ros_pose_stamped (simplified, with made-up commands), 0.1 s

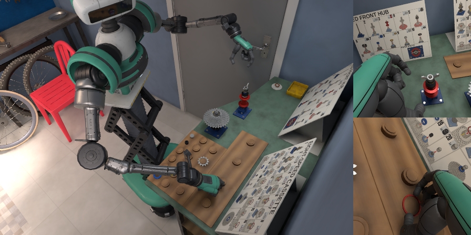R 482 -340 6, 0 1 -100, 96 29 0, 22, tips 17 20 107, 17 72 108, 6 44 68, -10 40 60, -21 39 55. L 525 214 271, -8 -42 -90, -98 19 -1, 40, tips 15 -9 117, 15 -85 118, 6 -43 75, -9 -40 66, -21 -39 60. Base. Camera 567 -792 995, -26 62 -74, 95 28 -10
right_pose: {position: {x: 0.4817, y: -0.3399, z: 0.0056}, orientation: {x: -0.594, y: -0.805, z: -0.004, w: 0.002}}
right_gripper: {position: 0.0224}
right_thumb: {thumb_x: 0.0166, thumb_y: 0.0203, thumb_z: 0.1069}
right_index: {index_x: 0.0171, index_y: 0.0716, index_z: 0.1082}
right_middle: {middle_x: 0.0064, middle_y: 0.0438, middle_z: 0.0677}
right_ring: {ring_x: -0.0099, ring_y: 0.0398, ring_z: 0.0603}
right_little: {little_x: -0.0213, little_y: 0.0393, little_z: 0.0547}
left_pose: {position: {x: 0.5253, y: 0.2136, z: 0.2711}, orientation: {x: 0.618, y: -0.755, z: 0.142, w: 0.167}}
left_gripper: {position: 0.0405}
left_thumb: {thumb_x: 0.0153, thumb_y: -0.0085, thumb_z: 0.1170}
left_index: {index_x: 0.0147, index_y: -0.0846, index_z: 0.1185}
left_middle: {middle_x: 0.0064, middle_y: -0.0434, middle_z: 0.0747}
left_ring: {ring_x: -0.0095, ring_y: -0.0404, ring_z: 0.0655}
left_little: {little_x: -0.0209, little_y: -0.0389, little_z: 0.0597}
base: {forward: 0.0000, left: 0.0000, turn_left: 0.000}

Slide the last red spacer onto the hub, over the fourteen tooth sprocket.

right_pose: {position: {x: 0.4818, y: -0.3400, z: 0.0143}, orientation: {x: -0.593, y: -0.805, z: -0.004, w: 0.002}}
right_gripper: {position: 0.0076}
right_thumb: {thumb_x: 0.0165, thumb_y: 0.0240, thumb_z: 0.1051}
right_index: {index_x: 0.0178, index_y: 0.0664, index_z: 0.1067}
right_middle: {middle_x: 0.0064, middle_y: 0.0439, middle_z: 0.0654}
right_ring: {ring_x: -0.0099, ring_y: 0.0409, ring_z: 0.0589}
right_little: {little_x: -0.0212, little_y: 0.0403, little_z: 0.0531}
left_pose: {position: {x: 0.5254, y: 0.2136, z: 0.2711}, orientation: {x: 0.618, y: -0.755, z: 0.142, w: 0.168}}
left_gripper: {position: 0.0402}
left_thumb: {thumb_x: 0.0158, thumb_y: -0.0090, thumb_z: 0.1170}
left_index: {index_x: 0.0151, index_y: -0.0841, index_z: 0.1180}
left_middle: {middle_x: 0.0064, middle_y: -0.0434, middle_z: 0.0746}
left_ring: {ring_x: -0.0095, ring_y: -0.0404, ring_z: 0.0646}
left_little: {little_x: -0.0207, little_y: -0.0388, little_z: 0.0597}
